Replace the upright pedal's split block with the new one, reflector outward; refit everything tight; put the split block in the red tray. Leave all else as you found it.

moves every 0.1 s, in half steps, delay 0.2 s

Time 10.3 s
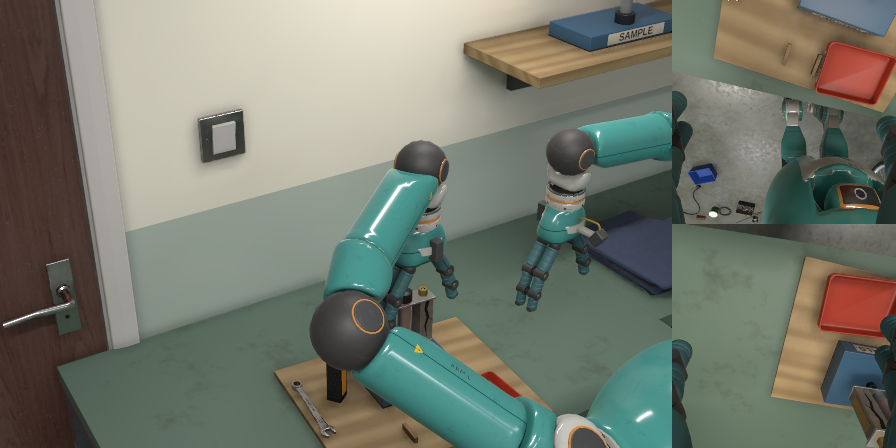C529 R587718588500600501424500435126t500425646i512574647m488574647e650673625 L529707554501600500576499565126t500575645i512426647m488426647e503669486

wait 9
R494498501t500501500i500499500m500499500 L498500499500498500500t500499500i500501500m500501500
R473492504t500509500i500491500m500491500 L492502497500482500500t500491500i500509500m500509500
R445482508t500512500i500488500m500488500 L483506492500464500500t500488500i500512500m500512500
R413472510t500511500i500489500m500489500 L472512488500440500500t500489500i500511500m500511500
R388464513t500508499i500490499m500490499 L462514483500420500500t500491500i500511500m500511500
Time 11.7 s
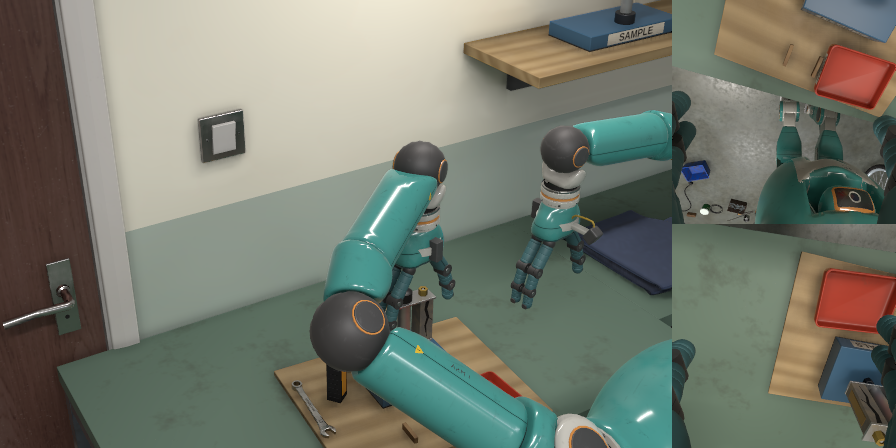C529 R579715590500600501424500435112t500435646i512564647m488564647e645673624 L527707552500600500562499578113t500566646i512436647m488436647e503669485

R378462515t500507500i500489500m500489500e401488457 L457516481500410500500t500493500i500511500m500511500e498502468
R381462515499500502500t500506500i500489500m500489500e405488450 L457516481500406500500t500494500i500511500m500511500e494508469
R403468512t500506500i500488500m500488500 L459516480500406500500t500494500i500511500m500511500e490516474
R431476509t500507500i500489500m500489500 L461516482499412502500t500494499i500511497m500511497
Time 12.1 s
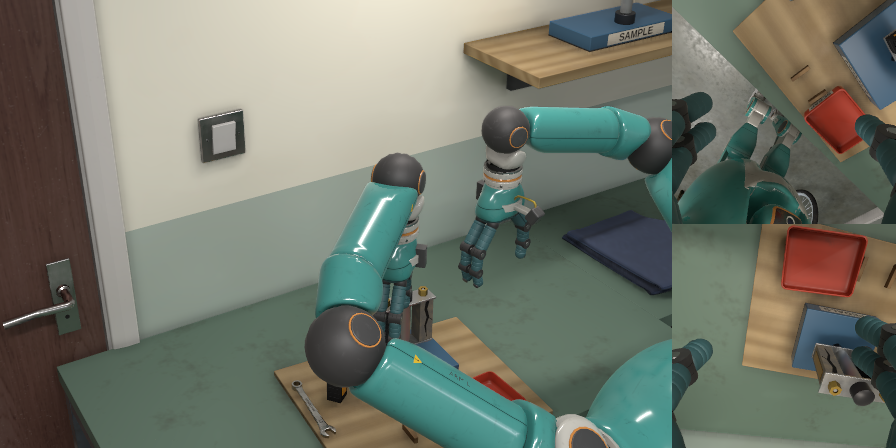C529 R557708593500600500424500435094t500442646i512553647m488553647e624671615 L519710549501600501509499600094t500558646i512447647m488447647e501671479

R463488504t500507500i500489500m500489500 L468512485499432502500t500493499i500511493m500511493
R489494501t500508500i500488500m500488500 L480506489500454500500t500492500i500512488m500512488
Rt500509500i500488500m500488500 L491504495500476500500t500491498i500512486m500512486
Rt500509500i500488500m500488500 Lt500491495i500504493m500504493
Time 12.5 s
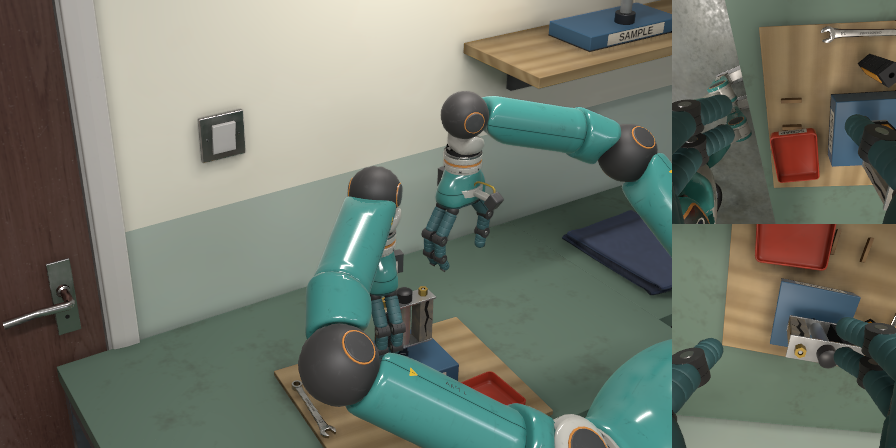C529 R548705594500600500424500435074t500450646i512540647m488540647e616671610 L512713546501600500459500591072t500550645i512461641m488461641e500673474

Rt500509500i500488500m500488500 Lt500491492i500504495m500504495
Rt500509500i500495500m500495500 Lt500490488i500502498m500502498
Rt500512500i500495500m500495500 Lt500488491i500502499m500502499
Rt500512500 Lt500500501i500500499m500500499
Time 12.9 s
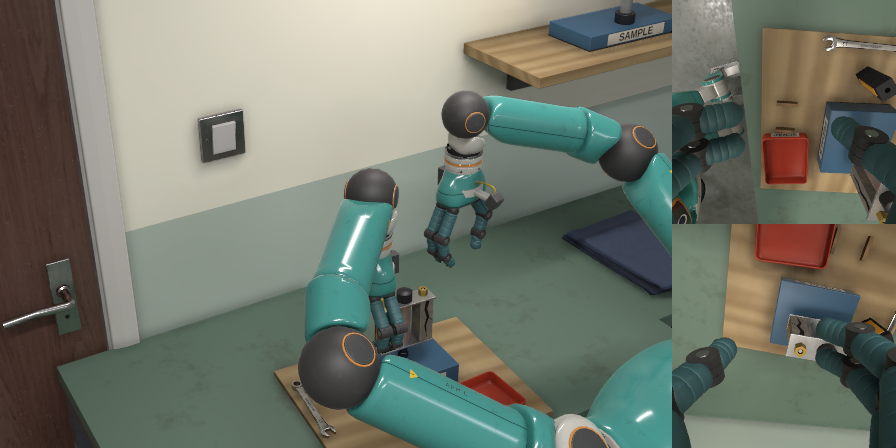C529 R548705594500600500424500435050t500460646i512528647m488528647e616671610 L512713546500600500456500590053t500538638i512468632m488468632e500673474

Rt500502499 Lt500501498i500501499m500501499 B504503500
Rt500510498i500490498m500490498 Lt500500496 B513511500
Rt500505500i500499500m500499500 Lt500495494i500502499m500502499 B523519500
Rt500512498i500493498m500493498 Lt500491497i500507498m500507498 B530525500
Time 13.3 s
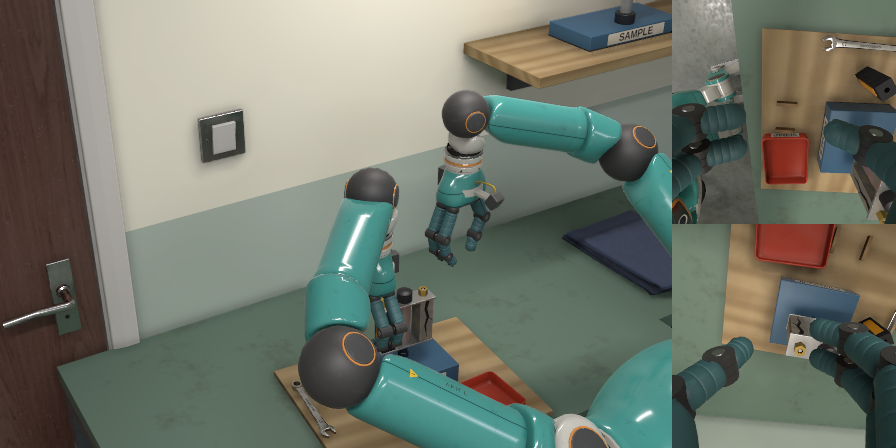C529 R546704594499600500424499435038t500469645i512524647m488524647e614671611 L510713546500600500456500590048t500535633i512469631m488469631e497673475

R492504501t500501501i500504501m500504501 Lt500499499i500500501m500500501 B530525500
Lt500500499i500500501m500500501 B525520500
Ri500504501m500504501 Lt500503499i500496501m500496501 B514512500
Li500498500m500498500
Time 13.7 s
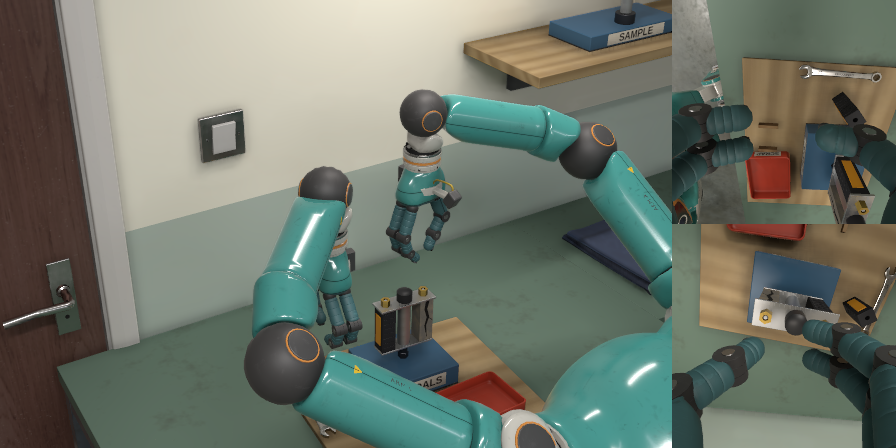C529 R529705597500600500424500435030t500476645i512523647m488523647e598671613 L492714549501600500456500590041t500530630i512472631m488472631e482673477

Rt500499500 Lt500501500
hold
hold
hold
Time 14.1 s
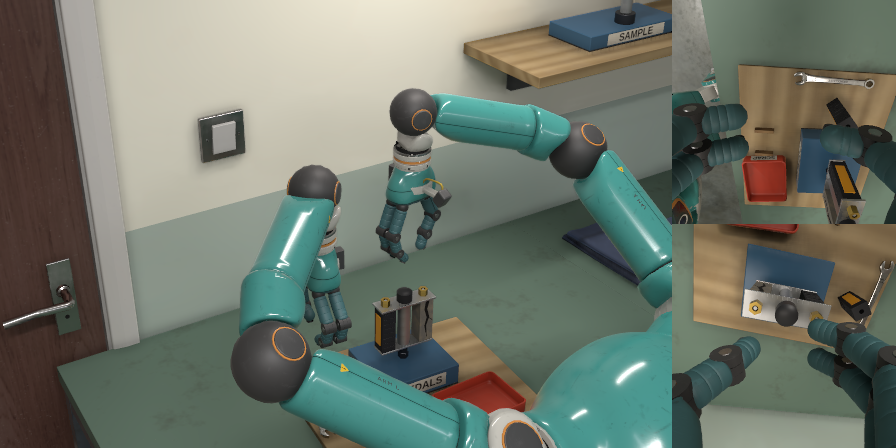C529 R529705597500600500424500435033t500474646i512524647m488524647e597671613 L493713549500600500456500590045t500532629i512470631m488470631e481673477

hold
hold
hold
hold
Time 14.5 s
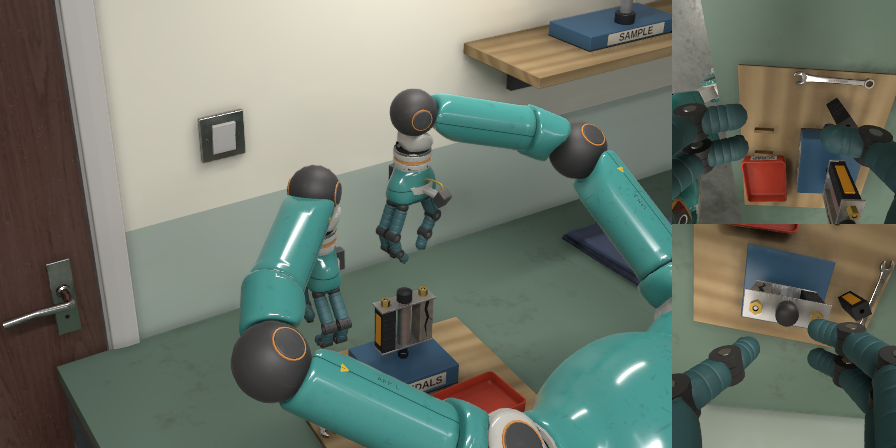C529 R529705597500600500424500435033t500474646i512524647m488524647e597671613 L492713549500600500456500590045t500532629i512470631m488470631e481673477

R499508502500482500500i500501500m500501500
R499514502500462500500
R496524502500438500500
R495530503500420500500e494524513
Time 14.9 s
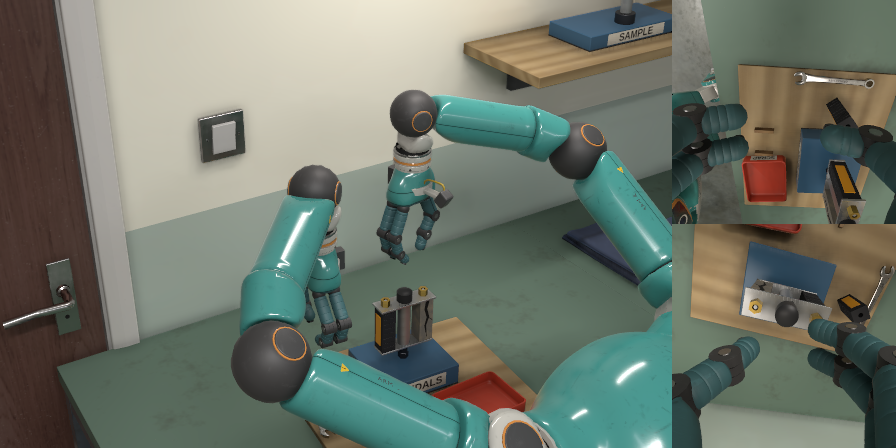C529 R528706597500600500433500425034t500474646i512525647m488525647e597672614 L492713549500600500456500590045t500532629i512470631m488470631e481673477

R495536503500408500500e493526515
R495536503499406502500e496530517
R493536502499408502500e498520512
R495534503502412501500e499512507
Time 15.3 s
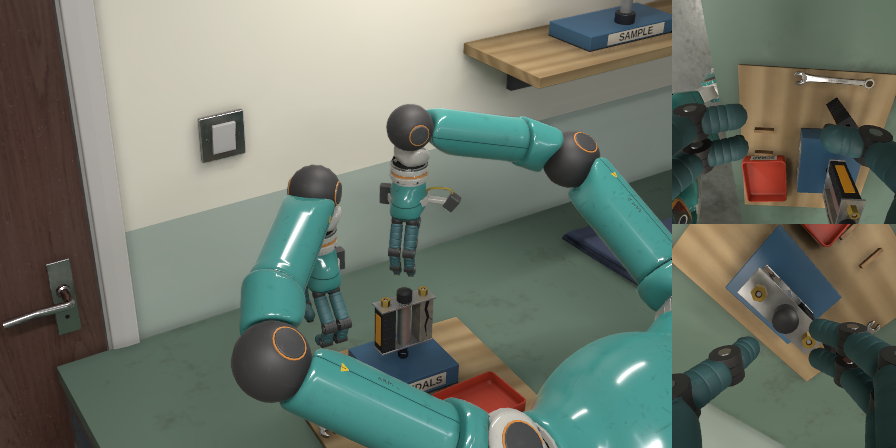C529 R527713598500600500491500400034t500474646i512525647m488525647e595678617 L492713549500600500456500590045t500532629i512470631m488470631e481673477

R496524502502430501500e502510507
R498518503500452500500e498512506
R499508502500476500500
R500504500500492500500
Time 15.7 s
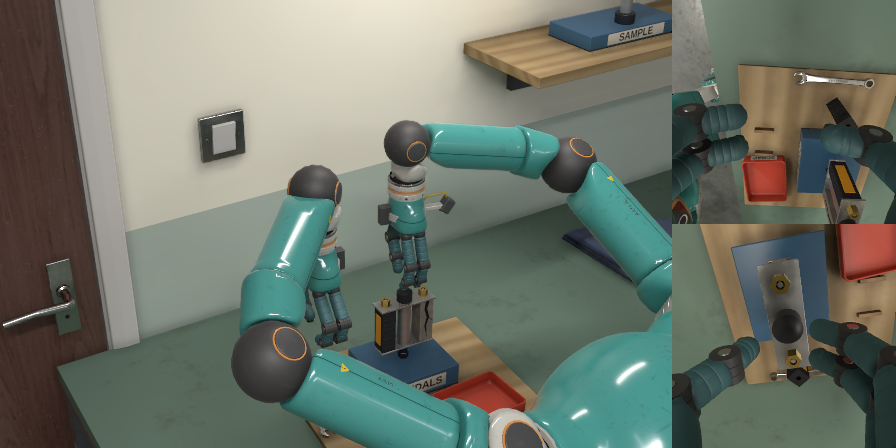C529 R526719598500600500541500409034t500474646i512525647m488525647e595681619 L492713549500600500456500590045t500532629i512470631m488470631e481673477

hold
R500500500
R500502500i500499500m500499500
R501520498
R502538497t500503500i500496500m500496500
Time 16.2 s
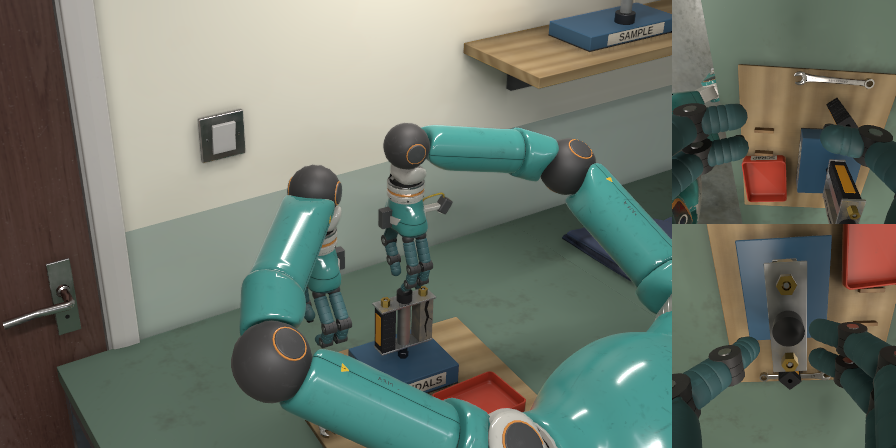C529 R526720598500600500545500410034t500474646i512525647m488525647e595681619 L492713549500600500456500590045t500532629i512470631m488470631e481673477

R503538500t500507498i500495498m500495498
R502526501t500503500i500497500m500497500
R500514500t500507498i500494499m500494499
Rt500499501i500501501m500501501
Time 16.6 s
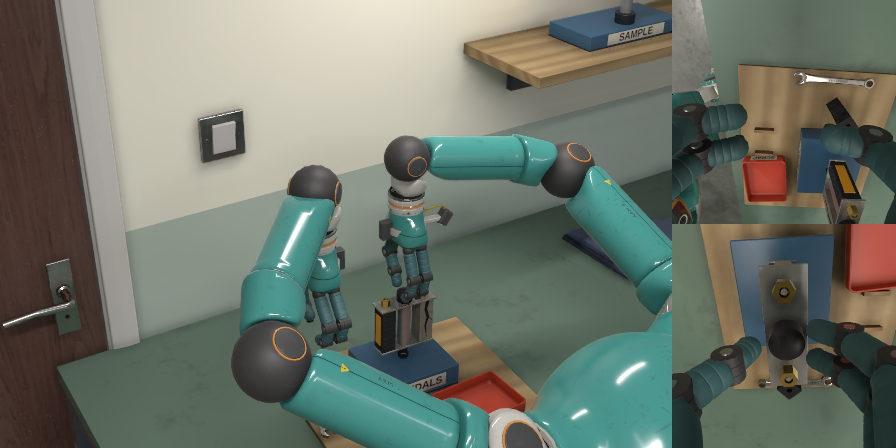C529 R527727598500600500544500410025t500479645i512521646m488521646e595684621 L492713549500600500456500590045t500532629i512470631m488470631e481673477

hold
Ri500497500m500501500
Ri500495500
R500500500
Rt500501500i500500499
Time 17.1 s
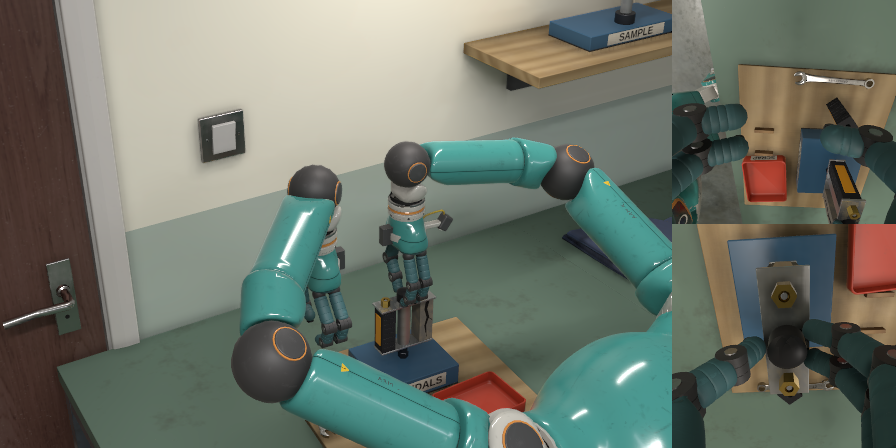C529 R527727598500600500544500410025t500478646i512519647m488521646e595685622 L492713549500600500456500590045t500532629i512470631m488470631e481673477

Rt500510497i500494498m500493498
Rt500519492i500487494m500486495
Rt500524488i500481492m500481493
Rt500516493i500486495m500487496
Rt500514495i500487496
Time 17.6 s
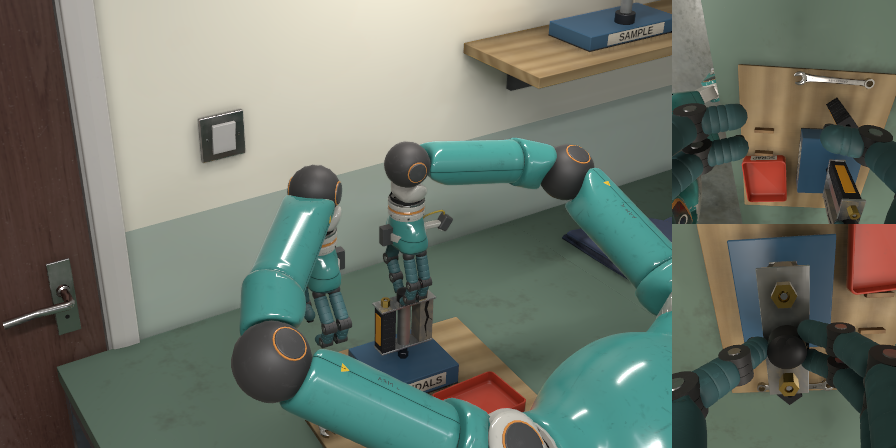C529 R527728598500600500544500410017t500483644i512516646m488518645e595685622 L492713549500600500456500590045t500532629i512470631m488470631e481673477

R500492500t500516493i500486495m500486495
R500486500t500514495i500487496m500488496
R500480500t500516494i500486495m500487496
R500484500t500517493m500486495
